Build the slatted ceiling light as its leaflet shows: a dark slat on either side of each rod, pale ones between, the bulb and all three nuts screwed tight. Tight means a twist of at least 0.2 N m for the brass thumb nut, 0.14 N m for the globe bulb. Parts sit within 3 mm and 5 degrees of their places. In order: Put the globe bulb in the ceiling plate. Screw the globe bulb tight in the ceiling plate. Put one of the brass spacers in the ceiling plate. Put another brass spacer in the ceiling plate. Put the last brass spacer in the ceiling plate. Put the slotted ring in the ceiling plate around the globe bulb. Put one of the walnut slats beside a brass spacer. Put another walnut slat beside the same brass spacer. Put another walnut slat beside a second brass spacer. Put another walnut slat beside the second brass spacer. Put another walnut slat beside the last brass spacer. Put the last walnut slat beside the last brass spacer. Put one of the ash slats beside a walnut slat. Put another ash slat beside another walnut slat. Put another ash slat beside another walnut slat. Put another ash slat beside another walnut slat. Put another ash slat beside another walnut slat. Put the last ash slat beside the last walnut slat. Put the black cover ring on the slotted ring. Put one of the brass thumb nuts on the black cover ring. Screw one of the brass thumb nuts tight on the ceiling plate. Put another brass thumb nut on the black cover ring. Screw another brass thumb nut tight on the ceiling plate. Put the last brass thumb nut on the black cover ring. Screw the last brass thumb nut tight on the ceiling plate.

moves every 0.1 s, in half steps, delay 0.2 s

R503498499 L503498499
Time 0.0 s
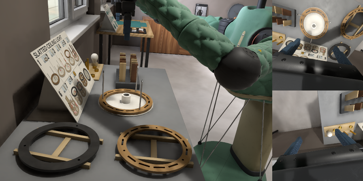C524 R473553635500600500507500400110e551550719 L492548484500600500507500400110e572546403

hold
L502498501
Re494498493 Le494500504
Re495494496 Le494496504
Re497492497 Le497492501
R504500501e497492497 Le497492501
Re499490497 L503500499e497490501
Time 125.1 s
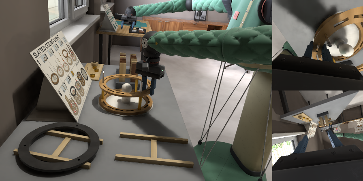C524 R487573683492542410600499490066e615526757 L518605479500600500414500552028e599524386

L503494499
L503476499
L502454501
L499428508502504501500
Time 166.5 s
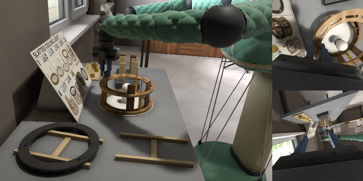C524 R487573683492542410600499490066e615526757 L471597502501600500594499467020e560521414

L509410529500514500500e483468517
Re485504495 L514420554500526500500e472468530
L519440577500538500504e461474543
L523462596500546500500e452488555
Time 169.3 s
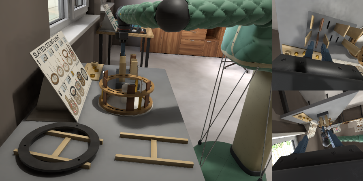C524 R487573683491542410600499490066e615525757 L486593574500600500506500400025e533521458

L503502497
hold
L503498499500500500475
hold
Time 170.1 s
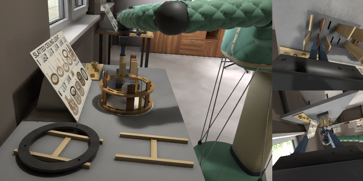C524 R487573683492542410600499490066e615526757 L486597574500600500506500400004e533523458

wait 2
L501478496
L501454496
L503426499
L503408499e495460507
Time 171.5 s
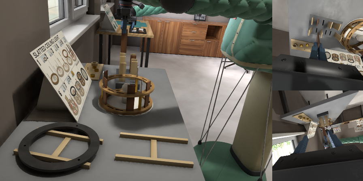C524 R487573683492542410600499490066e615526757 L488560571500600500501500400004e535504453

L544490408501536498500
L544492409498536499500
L543494411498536499500
L543494411501536498500
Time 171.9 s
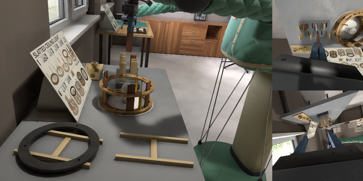C524 R487573683492542410600499490066e615526757 L496555553500600501476500403004e544502436

L542494407501538498500e556504427
L542496407500538500500
L544496409498536499500
L544500409498536499500
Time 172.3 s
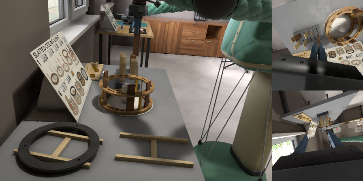C524 R487573683492542410600499490066e615526757 L504554535500600500451500413004e556503419

L540516419500534500500
L534534429500528500500
L522556453500518500500e530528475
L511570476500508500500e509530493
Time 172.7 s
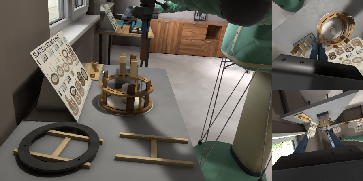C524 R487573683491542410600499490066e615526757 L513555517499600500430500428004e570505404

L505566491e497526503
L503548497500500500500e494522506
L503522499
L503504499
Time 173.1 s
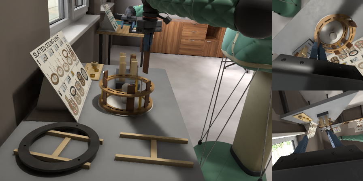C524 R487573683492542410600499490066e614526757 L515568511500600500424500434004e576511399

hold
hold
L503506499
L503514499
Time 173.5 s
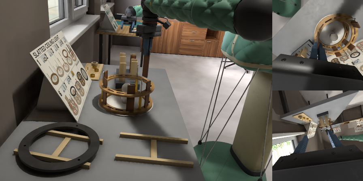C524 R487573683492542410600499490066e615526757 L516572510500600500425500434004e576512399

L503516499
L503512499
L503510499
L503508499
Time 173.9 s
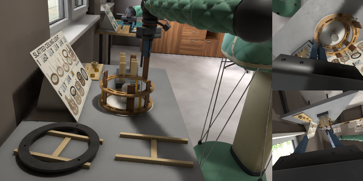C524 R487573683492542410600499490066e614526757 L516574511500600500425500434004e576513399

hold
hold
hold
L503518497
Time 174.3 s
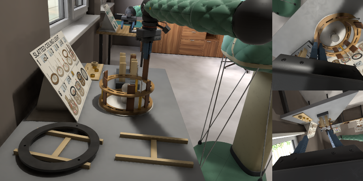C524 R487573683492542410600499490066e615526757 L516576511500600500425500434004e576514400

L503542497
L503566497
L501572498
L501562498e490528511
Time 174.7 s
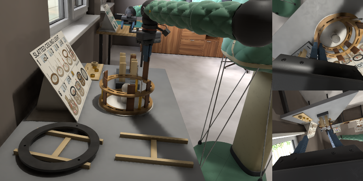C524 R487573683492542410600499490066e615526757 L516581511500600500425500434004e576517400

L503544499e490516509
L503530499
L504524499
L503514499
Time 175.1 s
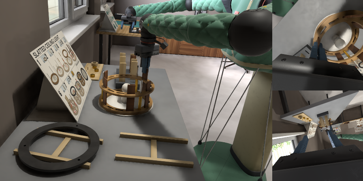C524 R487573683492542410600499490066e615526757 L515594511500600500425500434004e575522400

hold
hold
hold
L503498499500500500516
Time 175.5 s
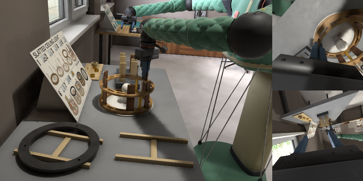C524 R487573683492542410600499490066e615526757 L516597511500600500425500434004e575524401

hold
hold
hold
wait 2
L501488498
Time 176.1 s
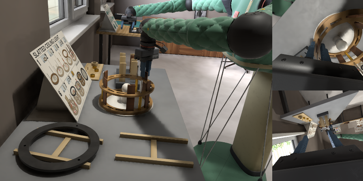C524 R487573683492542410600499490066e615526757 L516597511500600500425500434020e575524401

L501468498
L501442503
L501418509500496500500
L496412528500488500503e468464524
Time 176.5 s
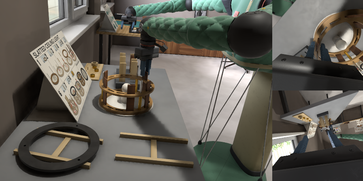C524 R487573683492542410600499490066e615526757 L516595511500600500425500434020e575523400

L489422553500478500500
L483440575500470500504
L482460585500466500500
L482478589500464500500
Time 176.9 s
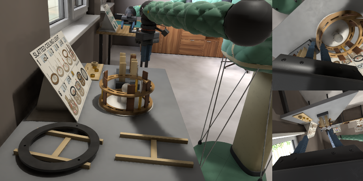C524 R487573683491542410600499490066e615526757 L514579517500600500430500428023e570516404

L482486589500462500500e430500576
L483490587500462500500e432500582
L482492589502462501500e435500585
L482494589502462501500e439502586
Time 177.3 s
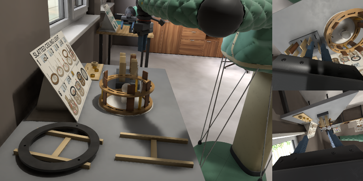C524 R487574683492542410600499490066e614526757 L510573535500600499451500413024e556514418

L482494589499462502500
L482500589499464502500
L482508591501464503500
L485528582502466501500
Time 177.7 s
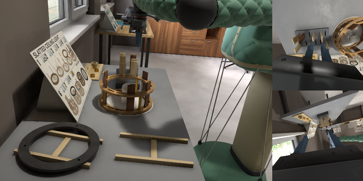C524 R487574683492542410600499490066e615527757 L506572555501600499478499403024e544514435

L487550565502472501500
L491560543502480501500e478536556
L497550520
L502534507
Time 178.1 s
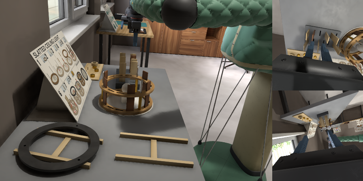C524 R487573683492542410600499490066e615526757 L502578572501600500502500400024e536518450

L503516499499498502500
hold
L503496499500500500500
hold
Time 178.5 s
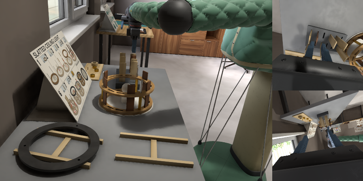C524 R487573683492542410600499490066e615525757 L501586575500600500506500400024e535522454

L501504498
L501516498
L501530496
L503538497
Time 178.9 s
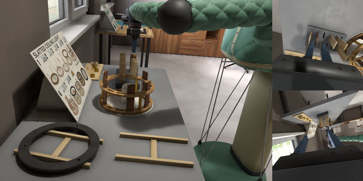C524 R487573683492542410600499490066e615525757 L501587575500600500506500400024e535522454

L503540499
L503532499
L503520499
hold
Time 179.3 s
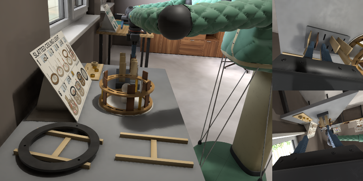C524 R487573683492542410600499490066e615525757 L501594575500600500506500400024e535526454

hold
L501496498500502500476
hold
hold
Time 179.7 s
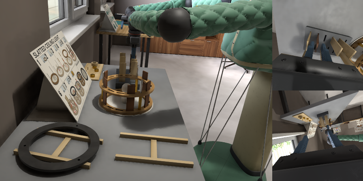C524 R487573683492542410600499490066e615525757 L501597575500600500506500400024e535528454

hold
hold
hold
L503476499
L503452499e494474504
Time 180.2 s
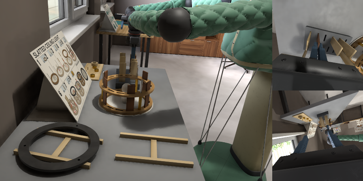C524 R487573683492542410600499490066e615525757 L501597575500600499505499400004e535528454

L503420499
L503402497
L503388492
L502384484e499444496
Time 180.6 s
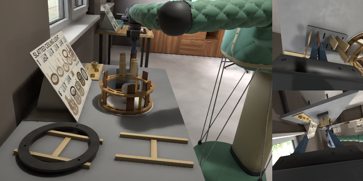C524 R487573683492542410600499490066e615526757 L501586575500600500505500400004e535523454

L499394461e508448477
L495410437500502500500e519458460
L494432413500504500500e531472439
L493450397500504500500e539482427
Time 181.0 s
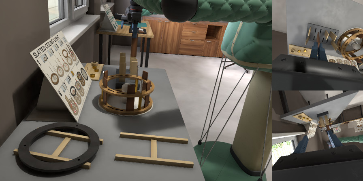C524 R487573683492542410600499490066e615525757 L501564570500600500505500400004e536511450

L494468389500504500500
L492482387500504500500
L493492385500504500500
L493496385500504500500e554508428
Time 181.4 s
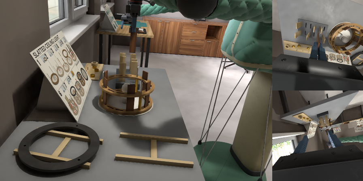C524 R487573683491542410600499490066e615526757 L499555549500600500502500400004e545506433

L494510394498504499500e550506438
L495528409498504499500
L497554439
L499568468500502500500
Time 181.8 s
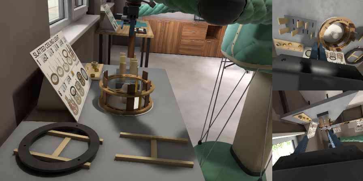C524 R487574683491542410600499490066e615526757 L497556526500600500499500400004e557507417

L502570488
L501550496
L503524499
hold
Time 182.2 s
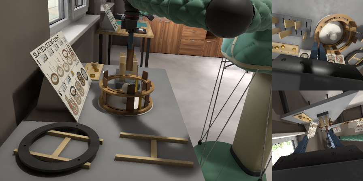C524 R487573683492542410600499490066e615527757 L496570520500600500498500400004e562514412

hold
hold
L501506498
L500514500
